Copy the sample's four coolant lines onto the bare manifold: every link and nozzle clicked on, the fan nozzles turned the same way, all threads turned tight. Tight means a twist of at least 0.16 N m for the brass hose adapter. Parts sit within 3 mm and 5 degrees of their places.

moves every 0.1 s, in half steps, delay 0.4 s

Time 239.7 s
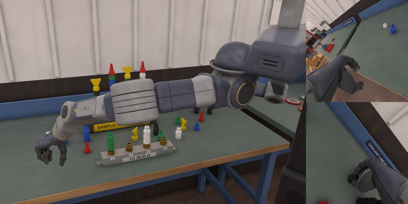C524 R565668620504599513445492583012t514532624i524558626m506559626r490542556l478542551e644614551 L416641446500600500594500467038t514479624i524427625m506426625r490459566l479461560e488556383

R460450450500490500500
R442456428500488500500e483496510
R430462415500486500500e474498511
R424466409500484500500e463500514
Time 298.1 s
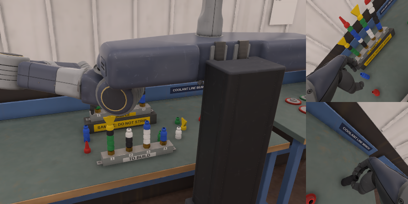C524 R584656618509599510490491599015t515527624i524557626m506558625r490540566l478539560e599595512 L430629525493600507505507400038t515480625i523427625m507426625r490459566l479462559e404556426

R482414471500496500500t500510497i499495498m500493497r500500497l500500498 L495540503501502502500e505524514
R464422442500492500500t500511497i499495498r500500497l500500498 L502524496
R447436418500488500500t501513496i499495498m499492496r500500497l500500498e545508471 L502512496
R435452404498486501500t501514496r500501498l500501498e539512468 L500506497
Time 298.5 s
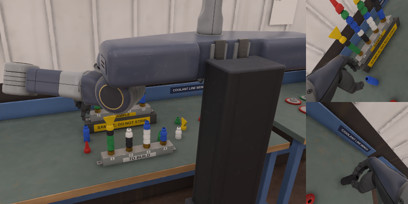C524 R583647618509599510490491599013t515530624i524558625m506558626r490540563l479540556e603593511 L420643535491599509496509400038t515480625i523427625m507426625r490459566l479461559e405565434

R429462399498486501500t501515496i499494498m499491496e528518470 L500504497
R426470395498486501500t501516495r500501499l500501499e518522473
R428472394497484500500t501517495i499493498m500490496r500501499l500501499e511520478
R427476393497484500500t501518494i498492497m500489495r500501498e506516484
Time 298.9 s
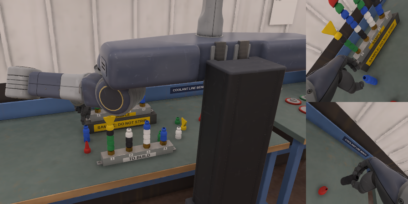C524 R573633602509599511482491598013t515530624i524558625m506558625r490540559l479540554e614595504 L420646535490599509496509400038t515480625i523427625m507426625r490460566l479461559e406566435

R427478393498484501500e502514489
R426480391498484501500t502520494i498492497m499488494r500501498l500500499e494512495
R427480393498484501500e487510502
R425482394497484500500e480508509
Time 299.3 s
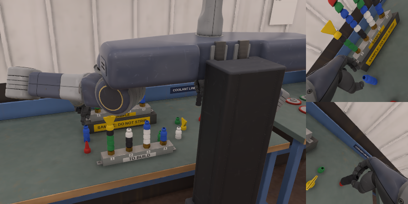C524 R557626579507599512471491595012t515530624i524558625m507558626r490542558l478541553e617600498 L420647535490599509496509400038t515480625i523427625m507426625r490460566l479461559e406567435

R425482394499484498500e474504518
R424482392500484500500e466502524
R426484391498484501500e456502528
R427488393497484500500e445500534
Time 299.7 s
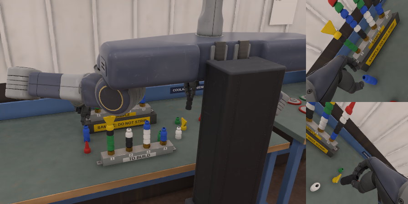C524 R541622556506599512460491591012t515530624i523558625m506558626r490542556l478541552e615603497 L420647535490599509496509400038t515480625i523427625m507426625r490460566l479461559e406567435

R429490396500484500500e435498536
R435498404500486500500e433500530
R445506419498488501500e436504521
R467516450
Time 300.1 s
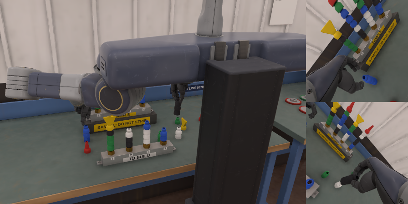C524 R524619533505599513450491586012t515531624i523558625m506558626r490542556l478541552e606603503 L420647535490599509496509400038t515480625i523427625m507426625r490460566l479461559e406567435

R491526480
R501522494
R503514498500498500500
R502506499
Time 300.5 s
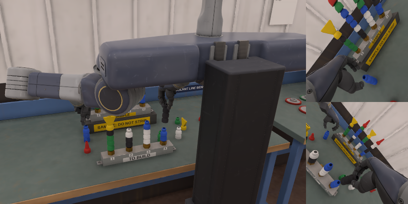C524 R512620516503599513443491581012t515531624i523558625m506558626r490542556l478541552e594604508 L420647535491599509496509400038t515480625i523427625m507426625r490460566l479461559e406567435

hold
Rt501519494i499493498m499487494r499501499l500501499
hold
hold
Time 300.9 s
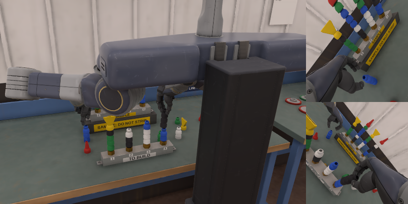C524 R511624516503599513442491581012t515531624i523558625m506558626r490542556l478541552e595606506 L420647535490599509496509400038t515480625i523427625m507426625r490460566l479461559e406567435

hold
hold
R504500499 L504498499
hold
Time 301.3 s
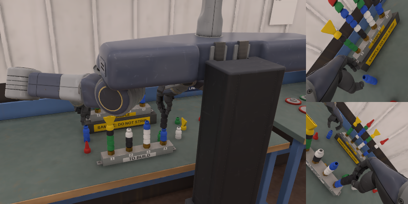C524 R511624516503599513442491581012t515531624i524558625m506558626r490543555l478542551e595606506 L420647535491599509496509400038t515480625i523427625m507426625r490460566l479461559e406567435

hold
R502500499 L503498498
hold
hold
R498504497504500495500
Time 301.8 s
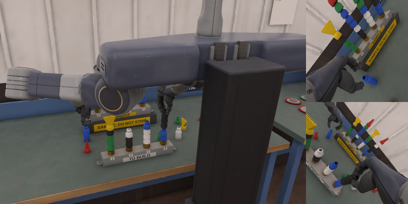C524 R512624516503599513442491581012t515531624i524558625m506558626r490543555l478542551e596606506 L421647535491599509496509400038t515480625i523427625m507426625r490460566l479461559e406567435

R495508496508500490500m499487493
R496510498
R500512497
R503514498
R503516498
R503516498
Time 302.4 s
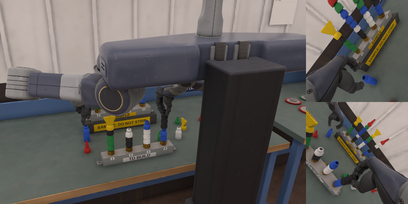C524 R511625516508598516442491581012t515531624i524558625m505558626r490543555l478542551e593605507 L421647535491599509496509400038t515480625i523427625m507426625r490460566l479461559e406567435

R504514499
R505522497500500500500
R505530497e513504491
R508534497t502520494i498491497m501490496
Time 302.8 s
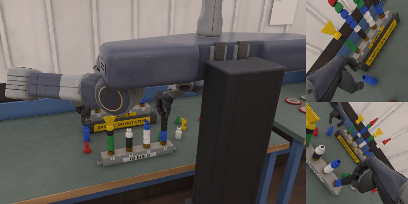C524 R511628516507598516442491581012t515531624i524558625m505557625r490543555l478542551e594607506 L421647535491599509496509400038t515480625i523427625m507426625r490460566l479461559e406567435

R508540497
R508542497
R506540498
R504532499
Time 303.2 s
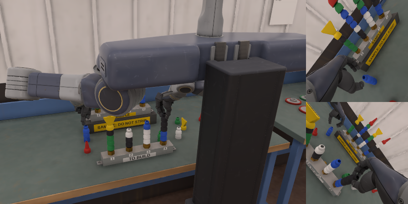C524 R511629516506598518442489581012t514531624i524558625m505558625r490543555l478542551e596607505 L421647535491599509496509400038t515480625i523427625m507426625r490460566l479461559e406567435

R502520499
R502512499
R502506499
R502504499
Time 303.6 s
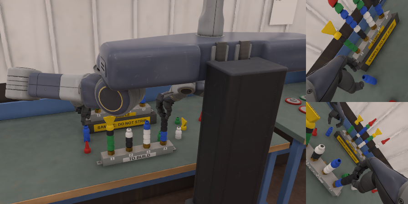C524 R511629516506598519442488581012t514532624i524559625m506560626r490543555l478542551e596607505 L421647535491599509496509400038t515480625i523427625m507426625r490460566l479461559e406567435

hold
hold
hold
Rt502515495i498492497m499490495 L502514499t500496500i500503500m500504500
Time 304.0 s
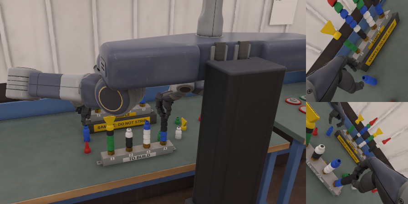C524 R511629516507598517442490581012t515532624i524558625m506559626r490543555l478542551e594607506 L421647535491599509496509400038t515480625i523427625m507426625r490460566l479461559e406567435

Rt501506498i499497499m500496498 L503530498500502500500t500494500i500505500m500505500
Rt500499500i500501500m500501500 L503538498t500494500m500505500
Rt500498500i500502500m500502500 L502536499t500494500i500505500m500505500
Rt500497500i500503500m500504500 L503526498t500495500i500505500m500505500
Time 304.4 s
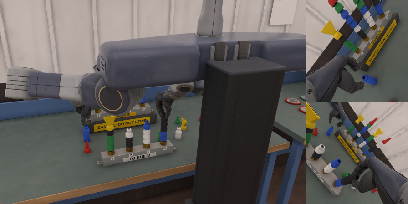C524 R511629516507598517442490581012t515531624i524558625m506559626r490543555l478542551e594607506 L421648535491599509496509400037t515479625i523427625m507427625r490460566l479461559e406568435

R503500498t500496500i500504500m500505500 L502514499t500495500i500505500m500505500
R502478499t501489500i500514500m500513499r500499502l500500502 L502506499t500495500i500505500m500505500
R502456503500502500500t501489500i500514499r500498506l501498505 Lt500495500i500505500m500505500
R509454520500512500500t501494500i500509500r500498505l501497506e485478520 L503498498t500497500i500505500m500506500
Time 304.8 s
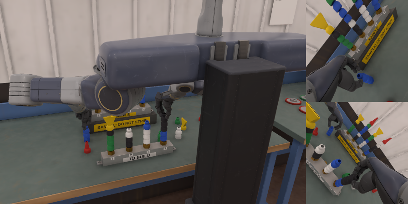C524 R511629516507598516442491581017t514529624i524561625m506561626r490543555l478542551e595607506 L421656535491599509495508400023t515472625i523434625m507434625r490460566l479461559e407573436

R518468546500524500500t500499500r500499507l501499503e494480516 Lt500495498i500502499m499502499
R526500575498536501500t500502500r500499505l500500502e505494504 Lt501487496i499504498m499504497r500499498l500500498
R532530597500546503500r500499504l500500502e511508492 Lt502479493i499507497m499507496r500500497
R537546604500552503500m500499500r500500502e508512490 Lt502479493i499509497m500509496l501500497
